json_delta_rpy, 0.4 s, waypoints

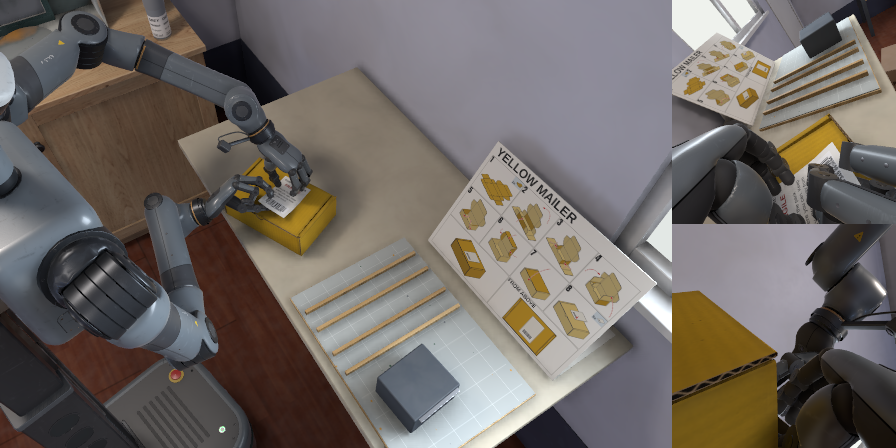R 498 -11 954, 64 -69 -32, 57 15 81, 19, tips 16 28 124, 25 64 125, 6 63 124, -13 40 66. L 558 -16 958, 1 -1 -100, -31 95 -1, 29, tips 17 -24 124, 26 -69 125, 6 -69 124, -15 -69 121. Base. Camera 21 -731 2019, 41 42 -81, 71 -70 0

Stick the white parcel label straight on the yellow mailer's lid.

{"right": {"position": {"x": -0.3, "y": 1.1, "z": 0.2}, "rotation": {"roll": -0.1, "pitch": 0.0, "yaw": 0.0}, "thumb": {"thumb_x": 0.1, "thumb_y": 0.2, "thumb_z": 0.3}, "index": {"index_x": -0.2, "index_y": 0.1, "index_z": 0.5}, "middle": {"middle_x": 0.0, "middle_y": 0.3, "middle_z": 0.3}, "ring": {"ring_x": -0.1, "ring_y": 0.0, "ring_z": 0.1}}, "left": {"position": {"x": -0.3, "y": 1.7, "z": 0.4}, "rotation": {"roll": -0.1, "pitch": -0.1, "yaw": 0.0}, "thumb": {"thumb_x": -0.1, "thumb_y": -0.5, "thumb_z": -0.7}, "index": {"index_x": -0.2, "index_y": 0.4, "index_z": 0.0}, "middle": {"middle_x": 0.0, "middle_y": -0.1, "middle_z": 0.0}, "ring": {"ring_x": -0.4, "ring_y": -0.6, "ring_z": 0.1}}}
